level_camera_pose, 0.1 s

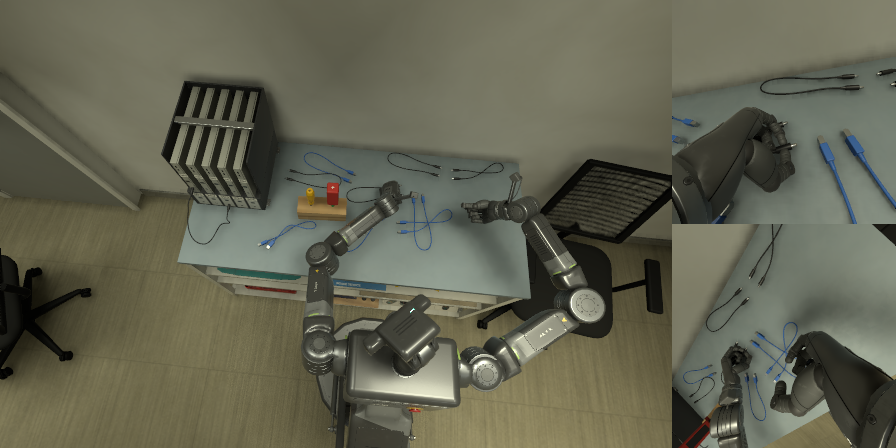R 442 1153 505, -89 41 21, 45 86 25, 18, tips 17 24 106, 17 70 107, 6 44 74, -10 41 66, -21 39 59. L 269 1359 642, 42 90 7, 15 0 -99, 0, tips 18 -35 105, 20 -55 107, 6 -44 71, -10 -40 63, -21 -39 57. Base. Camera 1354, 1 93 36, 100 -1 0
R611788376411541521545586525018t500500500i500500500m500500500r500500500l500500500 L567840410542590507515500401000t500500500i500500500m500500500r500500500l500500500 B500500500

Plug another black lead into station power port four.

R611788376411541521545585525019t500499500i499500500 L567838410542591506515500401000t501488494i501511494m500500498r500500498l501500498
